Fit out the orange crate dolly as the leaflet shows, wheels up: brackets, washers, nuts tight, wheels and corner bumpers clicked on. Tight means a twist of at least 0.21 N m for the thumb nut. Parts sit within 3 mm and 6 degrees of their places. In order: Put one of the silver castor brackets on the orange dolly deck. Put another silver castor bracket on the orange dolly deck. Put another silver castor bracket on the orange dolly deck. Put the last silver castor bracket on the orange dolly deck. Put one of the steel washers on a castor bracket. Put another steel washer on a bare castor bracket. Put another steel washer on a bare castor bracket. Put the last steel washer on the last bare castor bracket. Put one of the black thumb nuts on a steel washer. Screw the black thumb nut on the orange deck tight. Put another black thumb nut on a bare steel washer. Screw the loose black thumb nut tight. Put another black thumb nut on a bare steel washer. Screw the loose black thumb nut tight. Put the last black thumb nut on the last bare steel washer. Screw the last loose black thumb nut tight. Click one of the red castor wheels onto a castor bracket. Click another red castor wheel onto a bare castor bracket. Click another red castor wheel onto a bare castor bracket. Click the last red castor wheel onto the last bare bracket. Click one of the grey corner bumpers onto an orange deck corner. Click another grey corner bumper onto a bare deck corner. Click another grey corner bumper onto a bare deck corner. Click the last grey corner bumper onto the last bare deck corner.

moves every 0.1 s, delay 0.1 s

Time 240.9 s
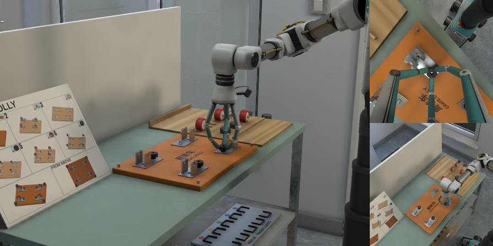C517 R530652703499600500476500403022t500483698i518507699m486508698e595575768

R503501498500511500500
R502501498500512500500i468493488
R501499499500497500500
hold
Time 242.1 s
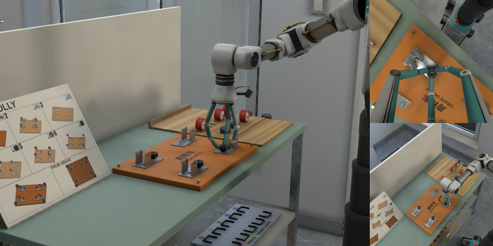C517 R530652703500600500467499406022t500484698i518508699m486509698e596576768

R501499498
Rt501518494i466495487
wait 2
R501499498501494500500t501509498i483496495m511490496
R501499498501488500500t500499500i500500501m500499500
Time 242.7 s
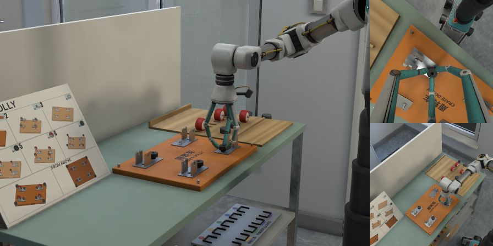C517 R530652703500600500465499406022t500484698i518508699m487509698e596576768

R501499498501488500500i501500500m499500500
R501497498t500499500i501501500m499501500
R501487499500497501500t500499500m499501500
R501474501t500498500i502501500m498501500
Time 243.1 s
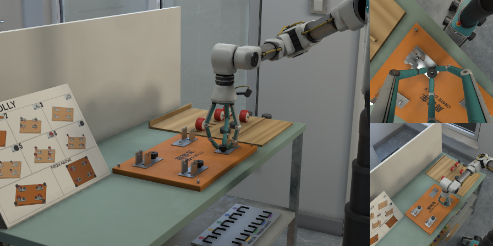C517 R530652703500600500475500403027t500482698i520509699m484510699e595575768

R502464512t500497500i502502500m498502500
R504461526500500500500i501502500m497501500
R506469546t500494501i502503500m495502500
R509480561m495502500
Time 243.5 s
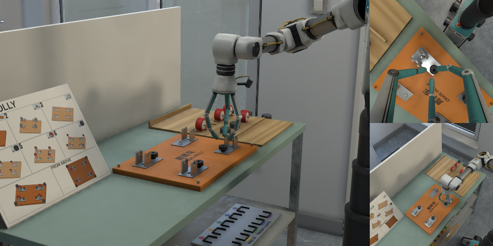C517 R531643706499600500476500403032t500478698i522511699m482512699e597571771

R510490571i502502500
R510495575t500498500
R510498577
R510498577e542475519
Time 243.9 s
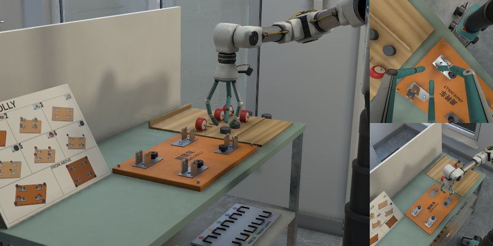C517 R533638727499600500476499403041t500473699i524513699m477514699e609564779

R511499577
R511498577
R511499578
R511498578
